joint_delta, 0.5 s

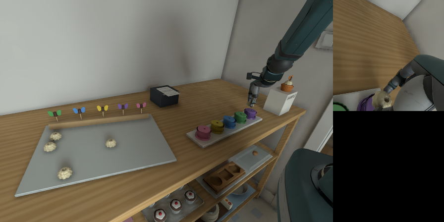R joints 77 35 108 1 0, 202 -565 910, 0 1 -100, 22 -98 -1, 17, tips 15 24 125, 15 68 125, 7 44 65. Torso joints 636. Base. Camera 268 265 1213, 36 -81 -47, -90 -44 7

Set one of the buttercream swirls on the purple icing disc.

R515516487492500485t500507499i501494499m500500500 B500500500
